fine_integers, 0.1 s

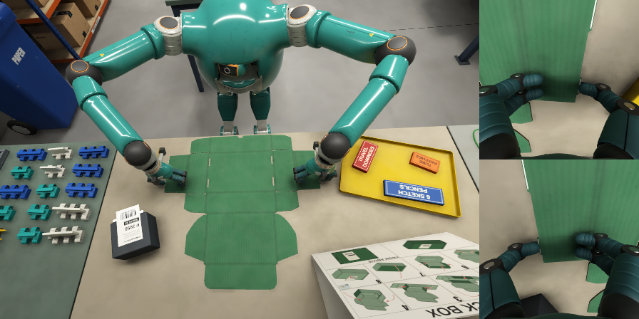R 554 -249 4, 0 8 -100, -1 100 8, 49, tips 0 -36 131, 12 30 131, -12 30 131. L 551 256 4, 0 -8 -100, 0 100 -8, 49, tips 0 37 131, 12 -30 131, -12 -30 131. Base. Camera 863 71 785, -45 -8 -89, -1 100 -9
55373,-24881,393,120,-31355,-1303,4902,0,-3631,13068,1152,2982,13078,-1151,2982,13078,55133,25568,419,57,-31385,1285,4928,0,3660,13075,1152,-2980,13060,-1151,-2977,13060,0,0,0

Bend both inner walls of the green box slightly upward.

55336,-24289,1494,179,-31334,-1462,3500,0,-2931,12967,1152,3008,13087,-1151,3008,13087,55111,25060,1620,2,-31378,1423,3428,0,2860,12875,1152,-2996,13070,-1152,-2996,13070,2,-11,0
